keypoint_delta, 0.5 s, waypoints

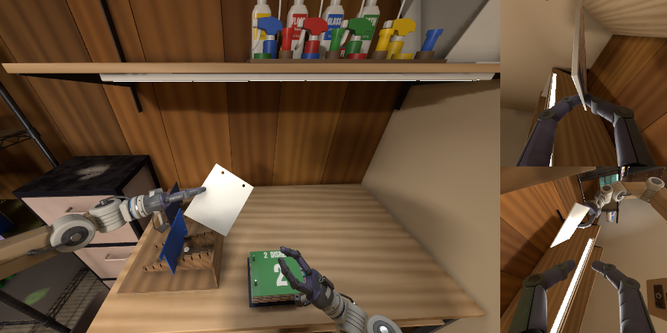R 91 439 247, -73 -55 41, -28 -30 -91, 24, tips 0 -20 146, 0 20 147. L -147 326 386, 93 -6 36, -27 56 78, 0, tips 0 7 144, 0 -6 146. Base. Head -2 32. Camera 1503, 0 53 85, 100 0 0

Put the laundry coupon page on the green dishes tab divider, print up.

R452463520528480511542460507t500500500i500500500 L558525480507419426490423422t500474484i500538472 B500500500 E501500
